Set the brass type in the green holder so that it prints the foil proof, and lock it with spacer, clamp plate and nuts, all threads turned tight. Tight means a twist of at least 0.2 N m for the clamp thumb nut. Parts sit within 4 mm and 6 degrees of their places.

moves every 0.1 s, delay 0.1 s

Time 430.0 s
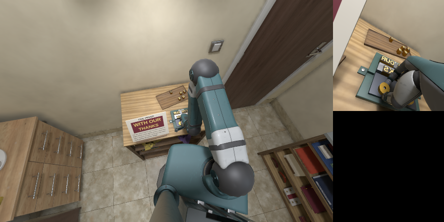C564 R528727335483598501503500600005t507533622i516562624m507544563e535591329 E514563

R502501498502514511500t522536481
R502501498502514511500
R503501498502513511500
R503501499502509507500
Rt521536481
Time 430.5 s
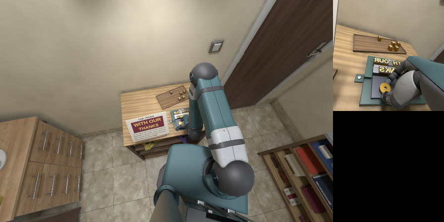C564 R528727335464593510528500596006t509533623i516564625m507544563e537596330 E514563

hold
hold
R500500500500500500500
hold
hold
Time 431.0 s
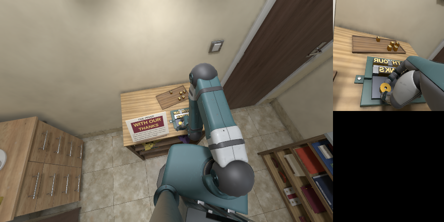C564 R527727335463592511528500596007t510532623i516564625m507544563e536597330 E514563

hold
Rt513523491i503478492
R502500500500501500500t502504499i500496499
R503500501t500498500i500502500
Rt500496500i500503500
Rt502491500i500508500m500500502
Rt504487501i500512500m500499506
Rt505489501i500508500m500498507
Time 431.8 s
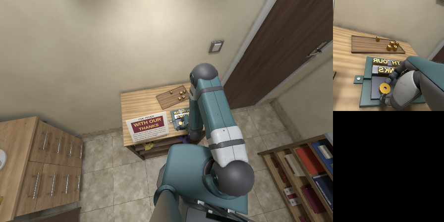C564 R528727335463592512529500596014t510527623i516568625m507544563e537597330 E514563

Rt503495501i499503500m500499507
Rm500500505
Rt501501500m500501504
R500499500i500499500
hold
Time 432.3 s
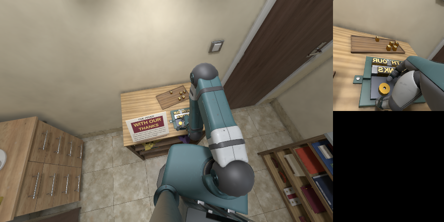C564 R529727335464592512529500596026t514518624i515575625m507543573e537597330 E514563

R500497499
R500493499
R500487500
R501480502
R505476504499499497500
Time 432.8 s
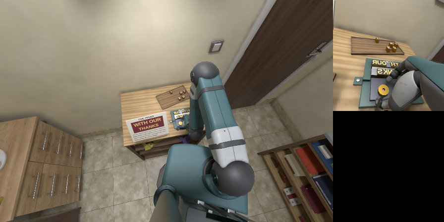C564 R528724335464592512529500596026t515518624i515575625m507544574e537594330 E514563

R512476510498497493500
R517479515497495491500
R520483517497494489500
R521486518497493489500
R522487518498493489500
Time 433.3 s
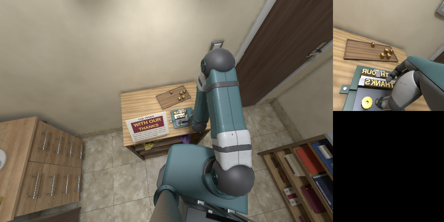C564 R535713340475597506523500597026t515518624i515575625m507544574e544577325 E514563

R523488518498493490500
R522488517498493490500
R521489516499493491500
R518490514499494492500
R514492511499495494500
